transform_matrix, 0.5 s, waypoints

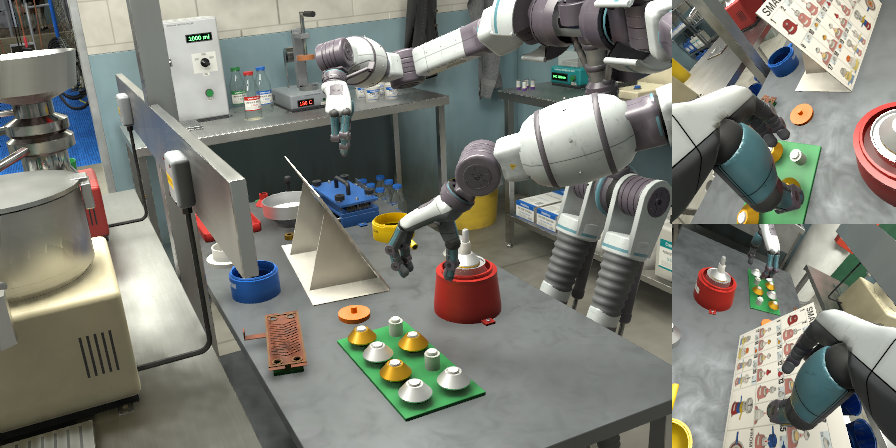R 571 -279 302, 0 0 -100, 50 86 0, 26, tips 22 26 153, 22 90 155, 9 54 92. L 643 251 158, 1 -1 -100, -62 79 -2, 68, tips 21 -14 153, 33 -103 155, 9 -103 155. Base. Camera 1266 1349 716, -35 -88 -34, -91 40 -9
right matrix: -0.865 0.502 0.002 0.571 0.502 0.865 -0.005 -0.279 -0.004 -0.003 -1.000 0.302; gripper: 0.026; thumb: 0.022 0.026 0.153; index: 0.022 0.090 0.155; middle: 0.009 0.054 0.092
left matrix: -0.788 -0.616 0.013 0.643 -0.616 0.788 -0.010 0.251 -0.004 -0.016 -1.000 0.158; gripper: 0.068; thumb: 0.021 -0.014 0.153; index: 0.033 -0.103 0.155; middle: 0.009 -0.103 0.155
base: 0.000 0.000 0.000

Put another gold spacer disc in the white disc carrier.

right matrix: -0.865 0.502 0.001 0.571 0.502 0.865 -0.004 -0.280 -0.003 -0.003 -1.000 0.302; gripper: 0.027; thumb: 0.022 0.025 0.153; middle: 0.009 0.054 0.093
left matrix: -0.721 -0.692 0.006 0.704 -0.692 0.721 -0.009 0.284 0.002 -0.011 -1.000 0.122; thumb: 0.021 -0.013 0.153; index: 0.033 -0.102 0.155
